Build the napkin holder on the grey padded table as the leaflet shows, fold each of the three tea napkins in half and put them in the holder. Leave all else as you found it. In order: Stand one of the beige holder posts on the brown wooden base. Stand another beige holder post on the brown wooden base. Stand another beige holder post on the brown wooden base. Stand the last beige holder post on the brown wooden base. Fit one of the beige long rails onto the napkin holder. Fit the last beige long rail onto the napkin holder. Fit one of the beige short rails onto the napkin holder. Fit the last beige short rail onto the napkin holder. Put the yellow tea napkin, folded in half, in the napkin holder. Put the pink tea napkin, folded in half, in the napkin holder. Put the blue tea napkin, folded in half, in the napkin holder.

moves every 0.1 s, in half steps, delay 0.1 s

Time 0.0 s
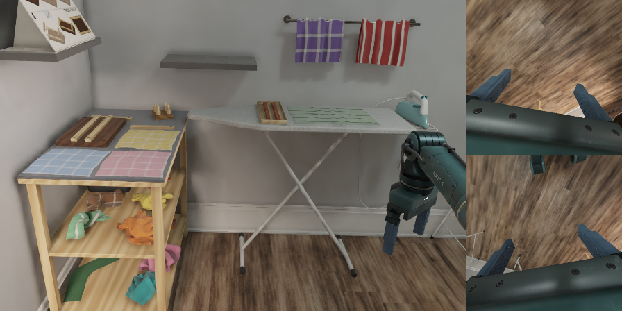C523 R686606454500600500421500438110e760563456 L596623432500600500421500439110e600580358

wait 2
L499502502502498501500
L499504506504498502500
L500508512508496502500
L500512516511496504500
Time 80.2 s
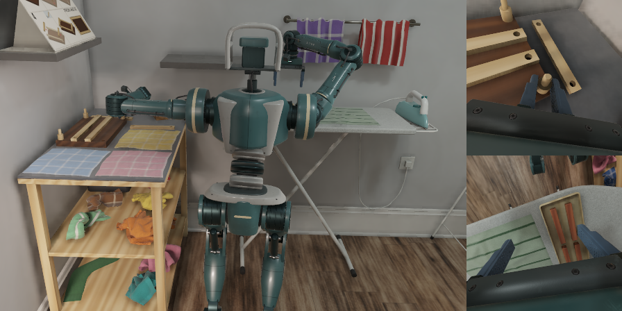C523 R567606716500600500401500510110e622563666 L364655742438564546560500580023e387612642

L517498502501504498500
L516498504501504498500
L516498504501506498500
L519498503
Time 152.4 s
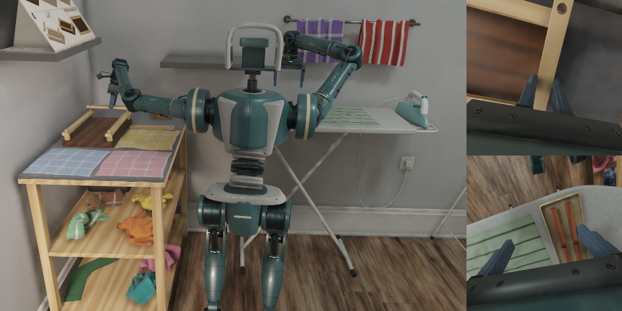C523 R567606716500600500401500510110e622563666 L352644741474597500501500600025e395616676

hold
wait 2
L500502500
L500506500
L500506500
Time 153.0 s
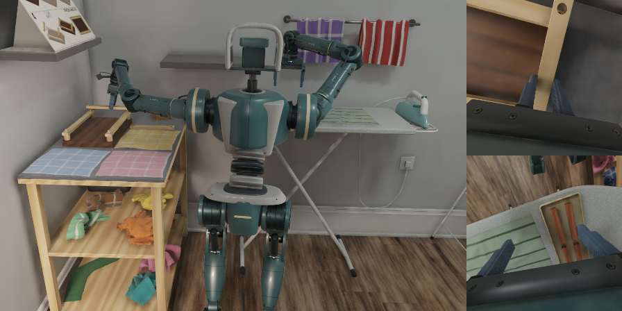C523 R567606716500600500401500510110e622563666 L352644741474597500501500600025e395616676

L500506500
L500504500
L500504500
L500506500
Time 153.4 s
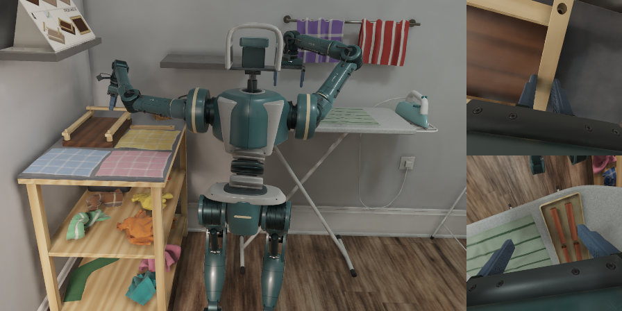C523 R567606716500600500401500510110e622563666 L352645741475597500501500600025e395617676

L500506500
L500508500
L500510500
L500510500
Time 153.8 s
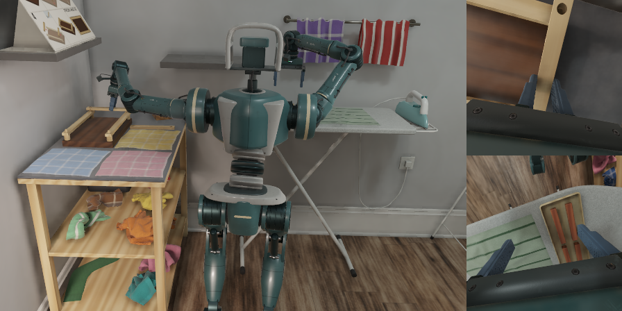C523 R567606716500600500401500510110e622563666 L352646741474597501501500600025e395617675

L500508500
L500508500
L500510500
L500510500
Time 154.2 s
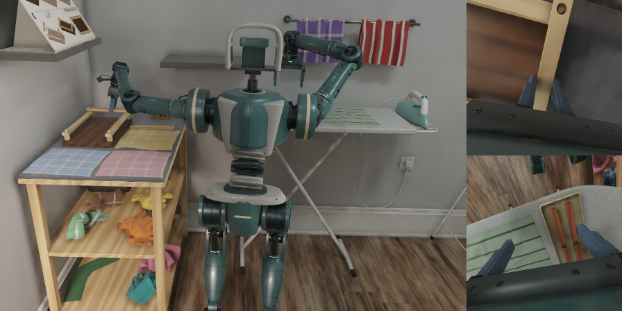C523 R567606716500600500401500510110e622563666 L352647741474597500501500600025e395617675

L500510500
L499510502
L499510502
L497514501
L498516499
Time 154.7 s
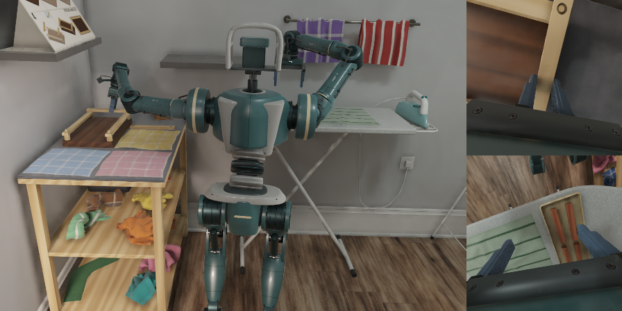C523 R567606715500600500401500510110e622563666 L352648741474597501501500600025e395618675

L498518499
L499520502
L499522502
L499526502
L497528501
hold
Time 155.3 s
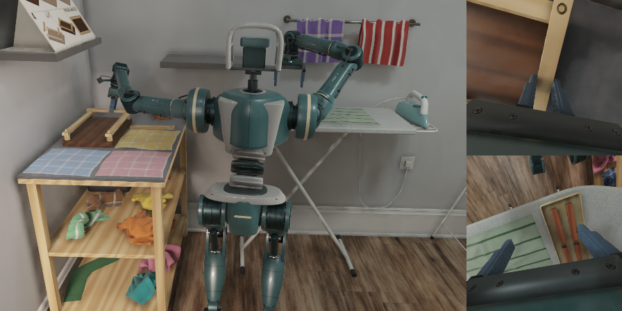C523 R568606715500600500401500510110e622563666 L352648741474597502501499600025e394618674

hold
L499532502
hold
L497534501
L497532501
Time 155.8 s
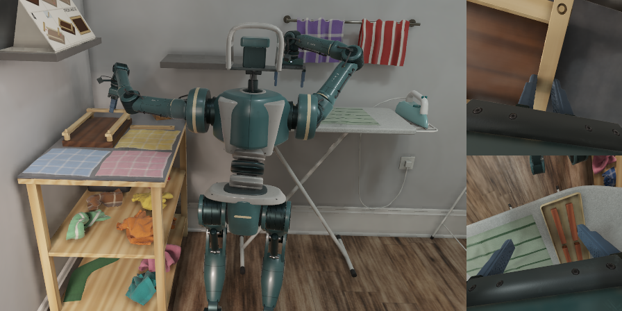C523 R568606715500600500401500510110e622563666 L352648741473596502501498600025e394618674

L497524501
L500516500
L500510500
L500504500
L499500502
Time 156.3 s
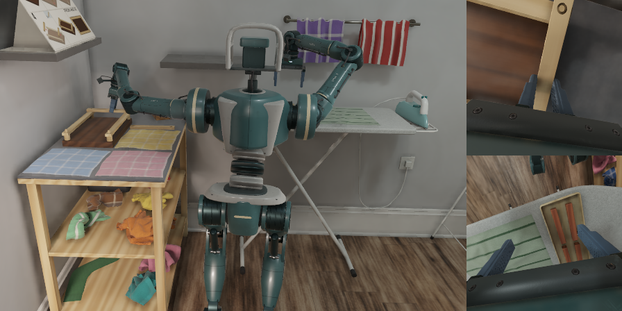C523 R567606715500600500401500510110e622563666 L352649741474596501501499600025e394618674

L499498502
L500496500
L500496500
hold
